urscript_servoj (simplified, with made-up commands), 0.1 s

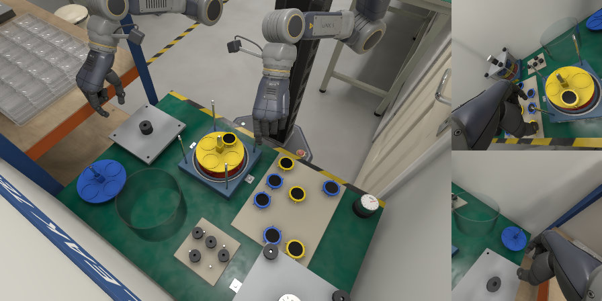R joints -5 22 12 90 4 -74 -5, 559 -205 174, 0 9 -100, 100 -1 0, 22, tips 15 21 125, 15 72 126, 6 44 74, -10 40 66, -21 40 59. L joints -9 -6 -18 114 -30 -82 40, 395 141 146, -1 7 -100, -95 -32 -1, 36, tips 15 -12 125, 15 -82 126, 6 -44 74, -10 -40 66, -21 -39 60. Torso joints 719. Base. Camera 783 305 691, -44 -32 -84, -56 83 -2
right: servoj([-0.0866, 0.3799, 0.2107, 1.5647, 0.0730, -1.2976, -0.0930])
right: rq_move(197)
right: set_thumb([0.015, 0.021, 0.125])
right: set_index([0.015, 0.072, 0.126])
right: set_middle([0.006, 0.044, 0.074])
right: set_ring([-0.010, 0.040, 0.066])
right: set_little([-0.021, 0.040, 0.059])
left: servoj([-0.1496, -0.1107, -0.3074, 1.9833, -0.5289, -1.4256, 0.7034])
left: rq_move(160)
left: set_thumb([0.015, -0.012, 0.125])
left: set_index([0.015, -0.082, 0.126])
left: set_middle([0.006, -0.044, 0.074])
left: set_ring([-0.010, -0.040, 0.066])
left: set_little([-0.021, -0.039, 0.060])
set_torso([0.719])
set_base([0.000, 0.000, 0.0000])

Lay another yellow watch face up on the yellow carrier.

right: rq_move(198)
right: set_index([0.015, 0.073, 0.126])
right: set_little([-0.021, 0.039, 0.060])
left: servoj([-0.1071, -0.2315, -0.2086, 1.9901, -0.4314, -1.2056, 0.4817])
left: set_ring([-0.010, -0.041, 0.066])
left: set_little([-0.020, -0.039, 0.059])
set_base([0.000, 0.000, -0.0002])
